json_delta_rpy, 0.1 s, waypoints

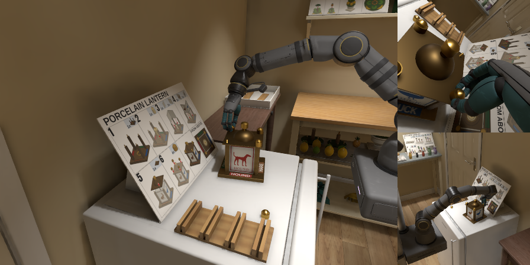R 574 59 132, 0 0 -100, 23 97 0, 13, tips 12 26 104, 18 52 105, 3 50 104. Base. Camera 344 825 459, 39 -83 -40, -91 -41 -3

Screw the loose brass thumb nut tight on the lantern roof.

{"arm": {"position": {"x": -0.2, "y": -0.2, "z": 0.1}, "rotation": {"roll": -0.1, "pitch": 0.0, "yaw": -44.1}, "grip": 0.00, "thumb": {"thumb_x": 5.8, "thumb_y": 29.2, "thumb_z": -14.0}, "index": {"index_x": -1.2, "index_y": -20.0, "index_z": -9.0}, "middle": {"middle_x": 0.2, "middle_y": -6.6, "middle_z": -2.8}}, "base": {"forward": 0.2, "left": 0.1, "turn_left": 0.0}}
